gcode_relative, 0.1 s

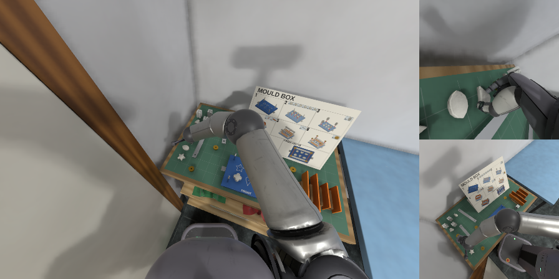R 574 101 795, 1 0 -100, 99 14 0, 11, tips 13 23 105, 13 57 105, 5 37 62, -8 34 55. Base. Head 0 54. Camera 124 0 1430, 58 0 -81, 0 -100 0

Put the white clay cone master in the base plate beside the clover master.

G91 G1 X0.0 Y0.0 Z0.0 A0.0 B0.0 C0.0 S0.0
M100 (thumb) 0.2 2.3 -0.9
M100 (index) 0.2 -2.1 -0.9
